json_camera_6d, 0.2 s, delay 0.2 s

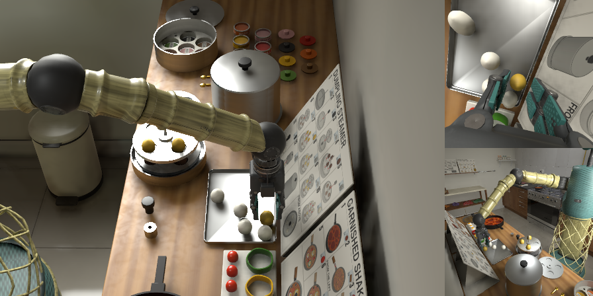R 111 148 1694, 5 71 70, 100 -2 -5, 43. Camera 1348, -5 -72 -70
{"arm": {"position": [0.111, 0.148, 1.694], "rotation": [0.016, -0.704, 0.710, 0.999, -0.025, -0.047], "gripper": 0.043}}

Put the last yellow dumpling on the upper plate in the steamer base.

{"arm": {"position": [0.113, 0.167, 1.712], "rotation": [0.016, -0.704, 0.710, 0.999, -0.026, -0.047], "gripper": 0.043}}
